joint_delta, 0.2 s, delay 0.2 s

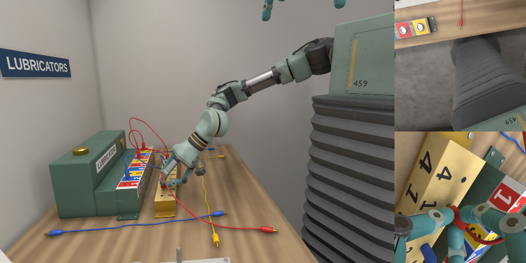R joints 58 47 -80 105 49 -89 113, 596 -303 72, 64 -22 -74, 69 -26 67, 11, tips 0 -16 146, 12 1 144, -11 1 144. L joints 129 8 -84 85 -98 129 -53, 382 -23 519, 0 0 -100, 0 -100 0, 142, tips 0 82 147, 71 -41 147, -71 -41 147. Torso joints 476. Base. Camera 761 344 384, -39 -89 -23, -91 41 -3

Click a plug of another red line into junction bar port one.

R495498499493494508498489t500501499i481497490m518497490 L500499499498500500498500 B500500500
